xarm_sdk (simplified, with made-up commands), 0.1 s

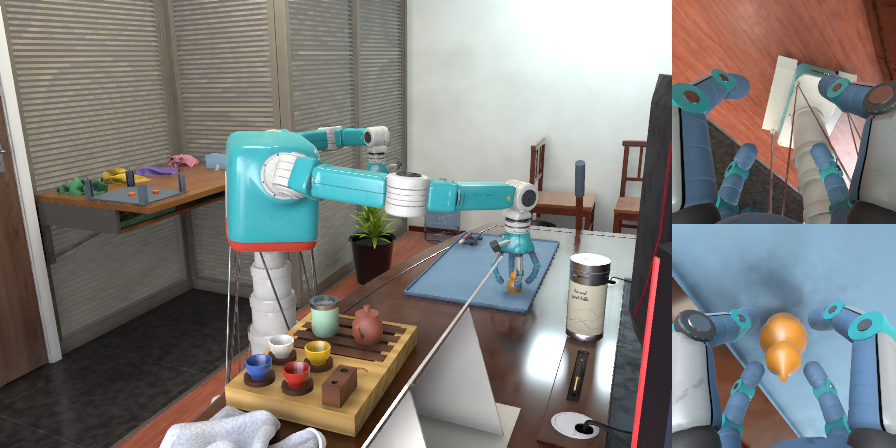R 569 -468 35, 1 1 -100, 29 96 1, 51, tips 0 -32 123, 32 0 123, 0 32 123, -32 0 123. L 403 223 108, 0 1 -100, 86 -51 0, 68, tips 0 41 123, 41 0 123, 0 -41 123, -41 0 123. Base. Camera -110 -1718 564, 18 95 -26, 98 -19 -3
right.set_servo_cartesian([569.4, -468.3, 35.2, 179.4, 0.1, 163.1])
right.set_gripper_position(343)
right.move_thumb(0.0, -32.2, 123.0)
right.move_index(32.0, 0.0, 122.9)
right.move_middle(0.0, 32.0, 122.9)
right.move_ring(-32.0, 0.0, 122.9)
left.set_servo_cartesian([403.2, 222.7, 107.7, -179.8, -0.5, 59.1])
left.set_gripper_position(458)
left.move_thumb(0.0, 40.7, 122.5)
left.move_index(40.6, 0.0, 122.8)
left.move_middle(0.0, -40.6, 122.5)
left.move_ring(-40.9, 0.0, 122.8)
base.move(0.0, 0.0, 0.0)

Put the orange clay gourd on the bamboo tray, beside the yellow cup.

right.set_servo_cartesian([569.1, -468.3, 25.6, 179.4, 0.1, 163.1])
right.set_gripper_position(345)
right.move_thumb(0.0, -32.1, 123.5)
right.move_index(32.3, 0.0, 123.0)
right.move_middle(0.0, 32.3, 123.0)
right.move_ring(-32.3, 0.0, 123.0)
left.set_servo_cartesian([403.2, 222.7, 107.8, -179.8, -0.5, 59.1])
left.set_gripper_position(460)
left.move_thumb(0.0, 40.9, 122.6)
left.move_index(41.0, 0.0, 122.9)
left.move_middle(0.0, -41.0, 122.6)
left.move_ring(-40.7, 0.0, 122.9)
base.move(-0.1, 0.0, 0.0)
